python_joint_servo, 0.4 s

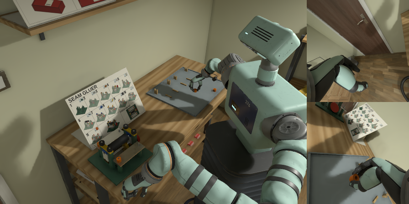R joints -52 12 59 125 96 -80 -11, 45 -532 98, 0 0 -100, 96 -28 0, 13, tips 12 25 104, 21 50 106, 5 52 105. L joints 68 62 -48 102 88 -95 80, 557 233 293, 0 1 -100, -100 0 0, 20, tips 13 -16 104, 12 -62 105, 5 -36 62. Torso joints 316. Base. Camera 597 663 992, -18 -77 -61, -97 23 0
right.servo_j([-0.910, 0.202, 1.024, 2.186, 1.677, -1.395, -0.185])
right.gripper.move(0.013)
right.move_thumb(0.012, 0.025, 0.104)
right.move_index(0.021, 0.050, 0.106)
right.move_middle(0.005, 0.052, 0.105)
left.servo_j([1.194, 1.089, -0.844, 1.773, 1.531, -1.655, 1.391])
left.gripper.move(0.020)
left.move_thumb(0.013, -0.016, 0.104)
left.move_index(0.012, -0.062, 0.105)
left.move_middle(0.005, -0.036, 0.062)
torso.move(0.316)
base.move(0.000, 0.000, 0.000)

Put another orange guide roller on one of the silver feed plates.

right.servo_j([-0.793, 0.365, 0.882, 2.313, 1.567, -1.456, 0.057])
right.gripper.move(0.000)
right.move_thumb(0.014, 0.038, 0.100)
right.move_index(0.019, 0.043, 0.103)
right.move_middle(0.005, 0.046, 0.103)
